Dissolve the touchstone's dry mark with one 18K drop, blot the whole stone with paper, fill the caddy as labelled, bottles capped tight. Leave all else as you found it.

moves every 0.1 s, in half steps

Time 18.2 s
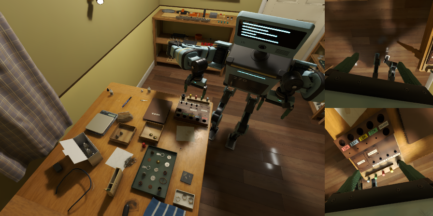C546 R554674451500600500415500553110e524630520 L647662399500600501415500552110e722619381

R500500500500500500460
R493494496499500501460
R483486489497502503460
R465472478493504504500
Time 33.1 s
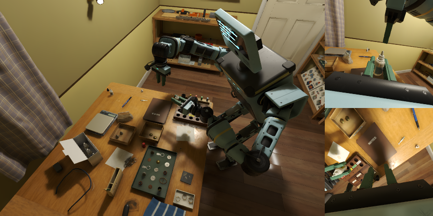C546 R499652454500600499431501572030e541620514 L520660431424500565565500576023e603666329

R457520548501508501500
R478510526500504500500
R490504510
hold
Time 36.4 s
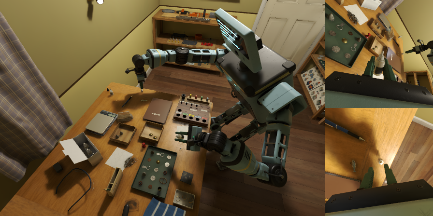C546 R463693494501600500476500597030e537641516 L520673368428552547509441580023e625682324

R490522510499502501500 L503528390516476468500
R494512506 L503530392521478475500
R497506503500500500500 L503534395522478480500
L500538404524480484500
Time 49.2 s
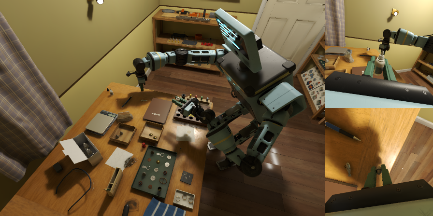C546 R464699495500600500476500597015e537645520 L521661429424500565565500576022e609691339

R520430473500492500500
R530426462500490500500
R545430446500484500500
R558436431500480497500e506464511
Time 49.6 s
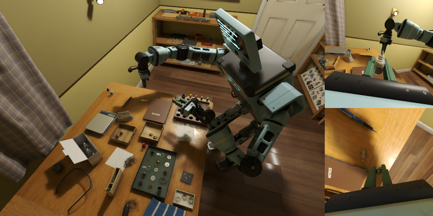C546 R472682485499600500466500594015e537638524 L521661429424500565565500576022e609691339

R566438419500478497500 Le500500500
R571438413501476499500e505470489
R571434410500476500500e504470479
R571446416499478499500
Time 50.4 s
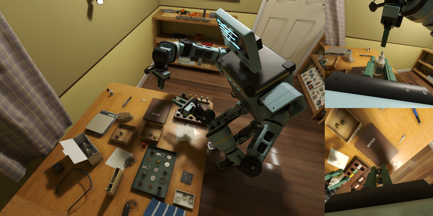C546 R503656448500600500436500577015e540624512 L520661429424500565565500576022e609691339

R570444415499476499500e520452439
R570450415500478500500e525450436
R570464415500484500500e525466436
R564480420500490500500e522482439
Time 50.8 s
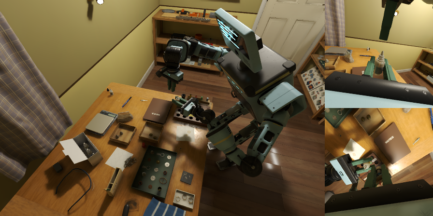C546 R518646429500600500426500567015e544615498 L521661429424500565565500576022e609691339

R549494439500494500500
R530498462500496500500
R514500483
hold
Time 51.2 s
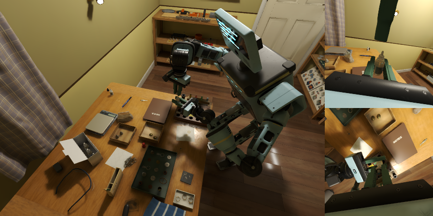C546 R523646422500600500424500565015e547614491 L520661429424500565565500576022e609691339

hold
R503508506 L500500500500500500505
R507514510
R507520513
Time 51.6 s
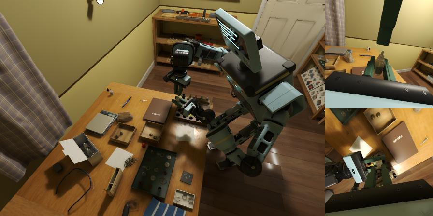C546 R524648423500600500424500565015e546614493 L520661429424500565565500576022e609691339

R507522510
R504522507
R501520501
R500516500
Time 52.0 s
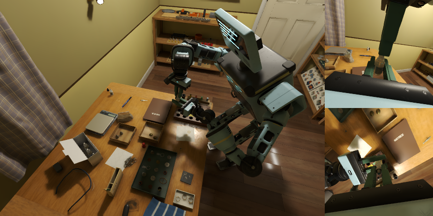C546 R525652424500600500424500565015e544617495 L520661429424500565565500576022e609691339

R500510500500496500500
R500504500500470500500
R500502500500442500500e499504499
R500500500500432500500
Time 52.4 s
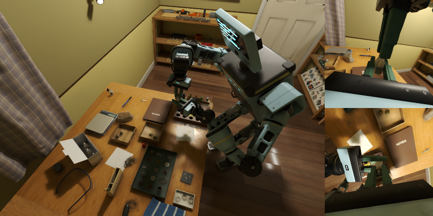C546 R525653424500600500409500541015e544618496 L520661429424500565565500576022e609691339

R501500501500430500500
R500500503500428500500e497504500
R499500501500430500500
R497500500500430500500
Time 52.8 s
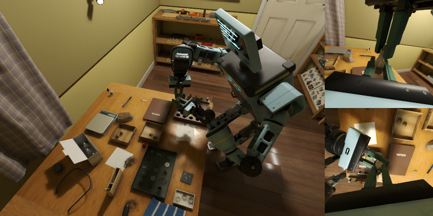C546 R525653425500600500401500490015e543619496 L521661429424500565565500576022e609691339

R497500497501430499500
R499500499501428499500e504490498
R500500497500428500500e506482503
R501500499499430501500
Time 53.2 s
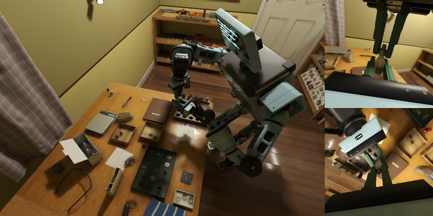C546 R525653424500600500420500440015e544618495 L521661429424500565565500576022e609691339

R503500500500430500500
R503500503500430500500e497504500
R501500501500428500500
R500500503500428500500
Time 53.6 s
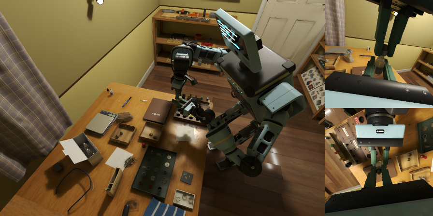C546 R525653424500600500461500408015e543620496 L521661429424500565565500576022e609691339

R499500501500430500500e502492504
R496500502500430500500e504482504
R496498499500430500500
R498500496500428500500
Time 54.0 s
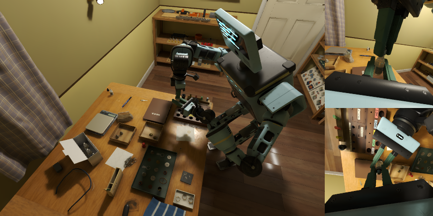C546 R525653424500600500513500401015e544618496 L521661429424500565565500576022e609691339

R501502496500428500500
R503500497500428500500e500502497
R504500498500428500500
R503500500500430500500
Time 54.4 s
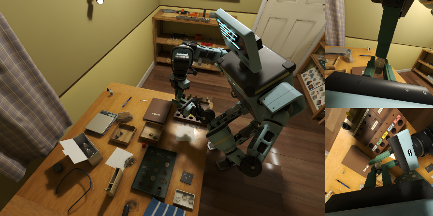C546 R525653424500600500562500422015e543620495 L521661429424500565565500576022e609691339

R500500503500434500500
R497500503501458499500
R499500501
R501500499500498500500
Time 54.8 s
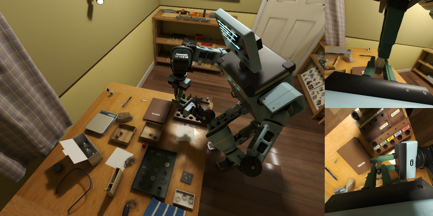C546 R525653424500600500580500440015e543621495 L520661429424500565565500576022e609691339

hold
R500500500500508500500
R500504500500548500500e502494504
R500506500500590500500
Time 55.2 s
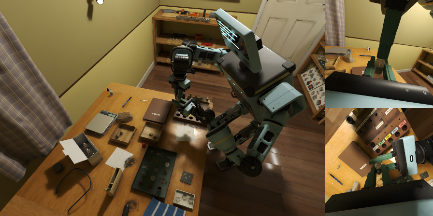C546 R525654424500600500563500422015e543621495 L520661429424500565565500576022e609691339

R499504501500610500500e503486506
R499502501500612500500
R501502501500614500500
R500504500500614500500e503490503
